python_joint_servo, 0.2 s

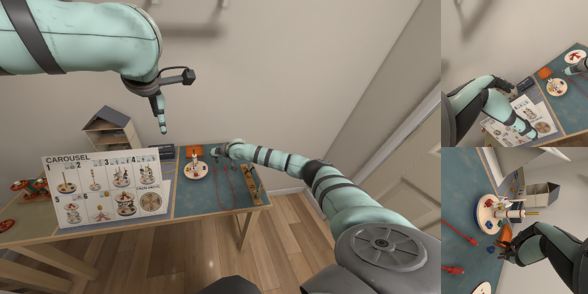R joints 48 52 -53 81 55 -36 -10, 632 -262 125, 53 -28 -80, 56 82 8, 6, tips 13 30 104, 17 48 105, 3 48 105. L joints 126 37 -86 91 118 -96 110, 474 -36 462, 0 0 -100, -100 0 0, 81, tips 13 10 103, 18 -89 104, 3 -90 105. Torso joints 331. Base. Camera 98 -37 653, 71 -32 -63, -40 -91 2
right.servo_j([0.845, 0.903, -0.917, 1.410, 0.957, -0.632, -0.173])
right.gripper.move(0.006)
right.move_thumb(0.013, 0.030, 0.104)
right.move_index(0.017, 0.048, 0.105)
right.move_middle(0.003, 0.048, 0.105)
left.servo_j([2.201, 0.647, -1.506, 1.583, 2.066, -1.668, 1.925])
left.gripper.move(0.081)
left.move_thumb(0.013, 0.010, 0.103)
left.move_index(0.018, -0.089, 0.104)
left.move_middle(0.003, -0.090, 0.105)
torso.move(0.331)
base.move(0.000, 0.000, 0.000)

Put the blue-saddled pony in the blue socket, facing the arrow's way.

right.servo_j([0.966, 0.910, -1.079, 1.315, 1.348, -0.478, -0.618])
right.gripper.move(0.000)
right.move_thumb(0.012, 0.034, 0.103)
right.move_index(0.017, 0.047, 0.105)
right.move_middle(0.003, 0.046, 0.105)
